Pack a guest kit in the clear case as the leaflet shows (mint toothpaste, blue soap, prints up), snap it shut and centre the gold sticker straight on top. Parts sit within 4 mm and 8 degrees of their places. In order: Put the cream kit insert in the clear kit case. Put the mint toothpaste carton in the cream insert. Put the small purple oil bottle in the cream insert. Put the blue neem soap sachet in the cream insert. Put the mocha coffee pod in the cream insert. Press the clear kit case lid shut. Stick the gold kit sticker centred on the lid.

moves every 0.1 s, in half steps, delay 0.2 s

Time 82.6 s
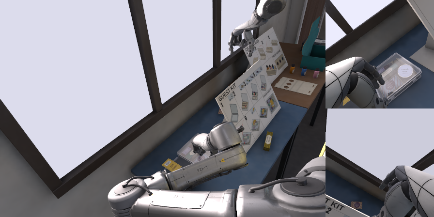C536 R570598473502600498435502576043t512510634i516591636m506547580r489543571e674550447 L518669395504600504563500422030t515472634i526426635m507427635r489457572e460624323

R470516471497498498500t502509500i500489500 L476486476500516500500t501496500i500504500m500504500e563674417
R465518470497498498500t501507500i500494500 L467488471499516502500t501495500i500505500e608704422
R467518471495500496500t501506500i500494499 L462492467500514503500t501495500i500505500m500504500e642692447
R470520471495500496500t500502500i501492499m500500499r500500499 L465494467500514503500t501496500i500505500m500504500e657662476
R462524467495498496500t500498500i500499500m500501500r500500499 L460492463499518504500t501496500i500505500m500504500e667630508
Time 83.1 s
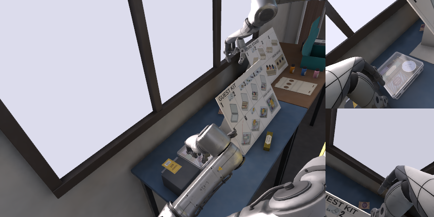C536 R562604466504600495434507575021t514524634i517577636m506547580r489543571e666548450 L510665389505600503550500413022t515468634i526430635m507430635r489457572e470652304

R445532454494498495500t500501500i499500500m500500501r500500501 L446490452498526506500t501496500i500505500m500505500e672600531
R442534451495498493500t500506499i500495499m500500501r500501500 L455496460498520503500t501496500i500505500m500505500e611554527
R465518470t500501500i499500500r500500501 L481502479t501496500i500505500m500505500e538516513
Rt500500501 L497500495t501496500i500505500m500505500e505502507
R504498495499500502500t500499501 Lt501496500i500505500m500505500e499500504
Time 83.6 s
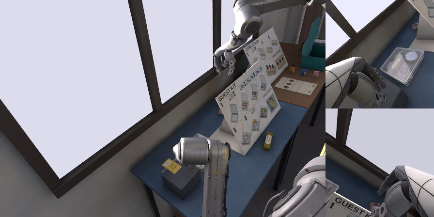C536 R550612456510599490434514573014t515528634i517571635m507547580r489544571e649547454 L499664379505600502534500406008t517462634i526438636m507437635r489457572e510683304

R504498498i500501500 L503496500500500503500t501496500i500505500m500505500
Lt501496500m500504500
Lt500498500m500501500
L501500498t500494498i499504498m500503498r500500499
Lt501485494i497508496m499507496r500500497
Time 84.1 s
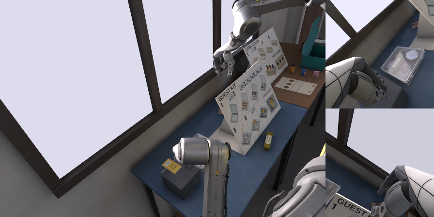C536 R549612456509599489434514573017t515527635i516574635m507547580r489543572e648547454 L499664379503600501534500406000t517456634i526444636m507445635r489457572e510683305

R501496496 Lt502479491i497511495m499510495r500500497
R501494496 Lt501489496i498506498m500504498r500500497
R501496496r500500499 Lt500499500i500502500m500499501r500500497
Lt500500499r500500497
Lt500499499r500500497
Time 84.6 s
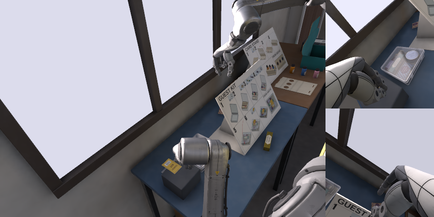C536 R549611455509599489434514573017t515527635i516574635m507547580r489543572e648547454 L499664379503600501534500406000t518453633i526445636m507448634r489456568e511683305

L500498497i499502499r500499498
R490502487 L487498490500504500500
R476508473498500499500 L471500482500506500500r500499500
R459516455497498495500e440492501 L451502471499510502500e460486453
R445520441495498493500e422490499 L437504463499514502500e431472420
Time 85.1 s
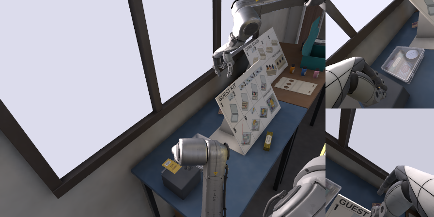C536 R548612454509599489434514573017t515527635i516574635m507547580r489543571e647547454 L497664378503600501532500405000t518455633i526445636m506447634r489456564e510683304

R435524431495498496500 L425504456502518501500e414456393
R432528428495498496500 L419504451502518501500t500497500i499503499e420446388
R434532429494498495500 L423502452500518503500t500497500e447456412
R434538432492498494500 L430500457500516503500
R433544437494498495500 L442500467502512501500t500497499
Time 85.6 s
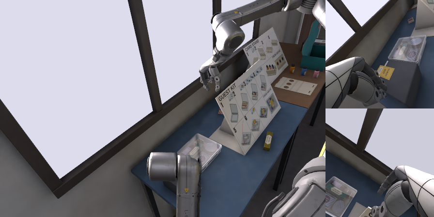C536 R532619437515598485433521571017t515527635i516574635m507547580r489543571e626545454 L478665368501600500518499402000t518455634i526445636m506447634r489455565e492674282

R433548439494498495500 L456500475502510501500t500497499r500500501
R434552442494498495500 L478500485t500497499
R435556446494498495500e407538475 L495498493t500497499
R437558447492498497500e413542472 Lt500497499
R436558449492498497500e415548468 Lt500497499
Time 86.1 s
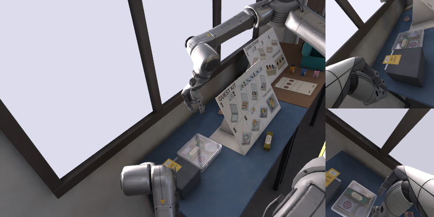C536 R512632420522595479434531568017t515527635i516574635m507547580r489543571e598551449 L466665361500600500508500400000t518455634i526445636m506447634r489455566e487669271

R436560449494498495500
R436560449494498495500
R435560451494498495500 Lt500498499i499502499
R432560454492498494500
R433558462491498495500
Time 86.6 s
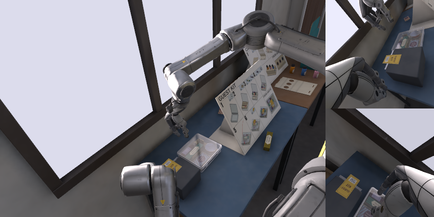C536 R494649405529592473435540565017t515527635i516574635m507547580r489543571e574564439 L466665361500600500508500400000t518455634i526445636m506447634r489455566e487669271

R434554471491498495500
R447542481494500495500
R462530487495500496500
R479516494497500500500 Lt500497499i500503499
R494504501
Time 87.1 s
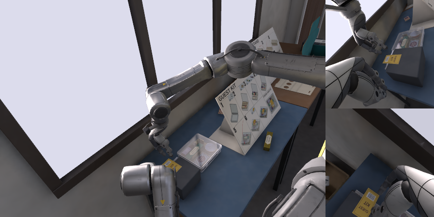C536 R477663396537587466438550560017t515527635i516574635m507547580r489543571e556583425 L466665361500600500508500400000t518455634i525445635m506447634r489455566e487669271

hold
hold
hold
hold
hold
R505498504 L504498501
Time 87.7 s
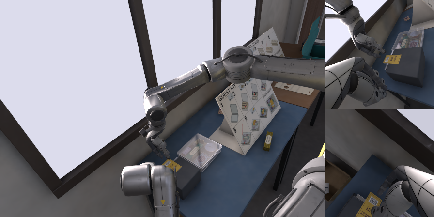C536 R475665396536586465437550560017t515527635i516574635m507547580r489543571e554586422 L466665361500600500508500400000t518455634i526445635m506447634r489455566e487669271

hold
hold
hold
R504514498 L503498500
R504530498
R503532500
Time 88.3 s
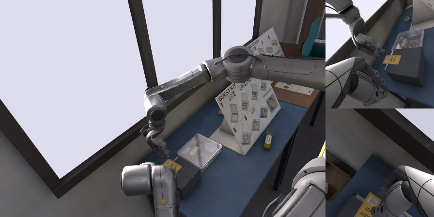C536 R475665396536587465437550560017t515527635i516574635m507547580r489543571e554586422 L466665361500600500508500400000t518455634i526445635m506447634r489455566e488669271

R502524501
R503518500 L503498500
R507514498
R508508496
R509502495
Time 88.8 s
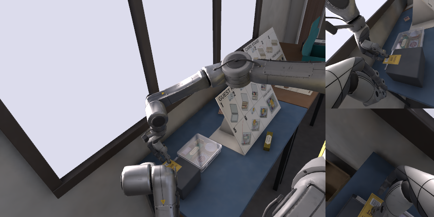C536 R475673396536586465438550560017t515527635i516574635m507547580r489543571e554591421 L466665361500600500508500400000t518455634i526445635m506447634r489455566e488669271

hold
R504496498
hold
Rt501505500i500497500
Rt501506500i500496500
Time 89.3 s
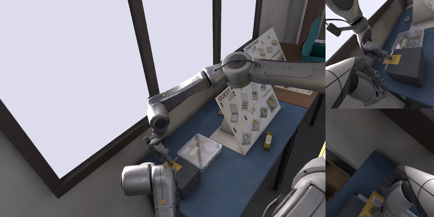C536 R476674395536587465437550560017t515527635i516574635m507547580r489543571e554591422 L466665361500600500508500400000t518455634i526445635m506447634r489455566e488669271

Ri500496500
Ri500499500
Rt500506499i500495499m500500498r500500499
Rt500501500i500499500m500501500r500500501
Rt500501500i500499500m500500501r500500501
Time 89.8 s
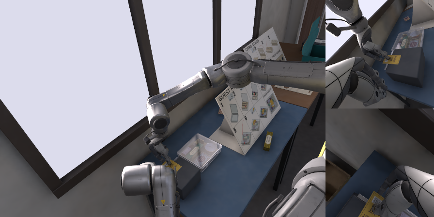C536 R476674395536587465437550560009t516533635i517570635m507547580r489543571e554591422 L466665361500600500508500400000t518455634i526445635m506447634r489455566e488669271

Rt500498500m500500501
Rt500498500i500499500
hold
Rt501504500i500498500
R503494500t501505500i500496500
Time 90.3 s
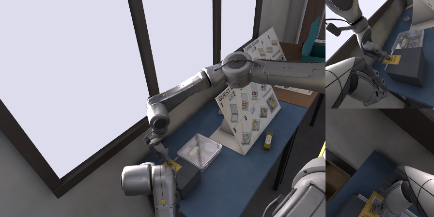C536 R476674395536586465437550560007t516534634i517568635m507547580r489543572e554591422 L466665361500600500508500400000t518455634i526445635m506447634r489455566e488669271

R503492500t501505500i500496500
R503492500t501504500i500496500
R503494500t500504500i500496500
Rt501504500i501496500
Rt501504500i501495500
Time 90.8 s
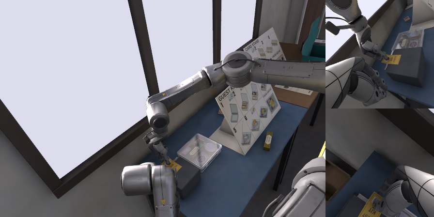C536 R476673395536587465437550560000t517540634i517563635m507547580r489543572e554591422 L466665361500600500508500400000t518455634i526445635m506447634r489455566e488669271

Rt500499500i501495500
Rt500501500i500498500
Rt500506498i500496498m500500498r500500498
Rt501508497m500500496r500500497
Rt501509498i501496499r500500497
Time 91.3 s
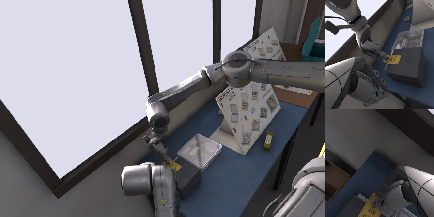C536 R476673395536586465437550560000t517541635i518558636m507547580r489543572e554591422 L466665361500600500508500400000t518455634i526445635m506447634r489455566e488669271

R503498500t501507498m500500497r500500497
Rt501507498m500500497r500500497
Rt501507498m500500497r500500497
Ri500496498m500500497r500501497 Le489486488
Rt501507498 Le469460462
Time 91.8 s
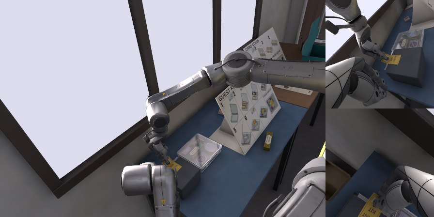C536 R476673395536586465437550560000t517543635i518558636m507547574r489543566e554591422 L466665361500600500508500400000t518455634i526445635m506447634r489455566e488669271

Le455440447
Le454430446
Le457424448
Le459422455
Le463420460
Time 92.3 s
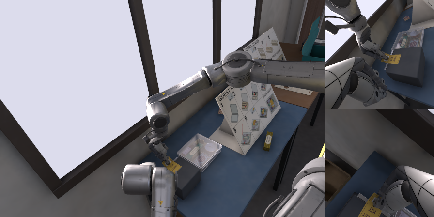C536 R476673395536586465437550560000t517543635i518557635m507547572r489544564e554591422 L466666361500600500508500400000t518455634i526445635m506447634r489455566e479657261

Le465416467
Le473432476
hold
hold
hold
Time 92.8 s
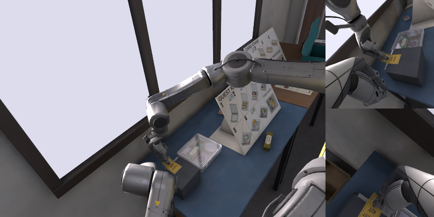C536 R476673395536586465437550560000t517543635i518557635m507547572r489544564e554591422 L466666361500600500508500400000t518455634i526445635m506447634r489455566e469636251

hold
R503484500
R503468500
R502448501
R504436501500502500500
R509440502500514500500
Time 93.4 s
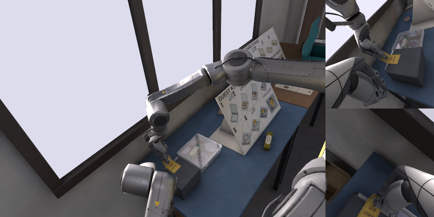C536 R476670395536587465437550560000t517544634i518557635m507547572r489544564e555589422 L466666361500600500508500400000t518455634i526445635m506447634r489455566e469636250

R513454506498526499500
R517468508500536497500
R518478512500542497500
R521484512500544497500
R523486513498544499500
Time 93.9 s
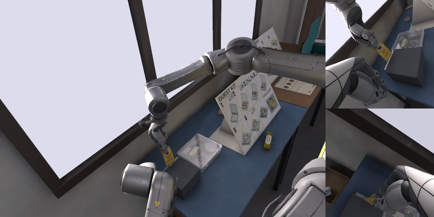C536 R477656396530586459450550570000t517544634i518557635m507547572r489544564e557579425 L466665361500600500508500400000t518455634i526445635m506447634r489455566e469636250

R524488514497544498500e511482512
R524490514497544498500e511484512
R526492513500546497500
R526494513500546497500
R526494513498544499500
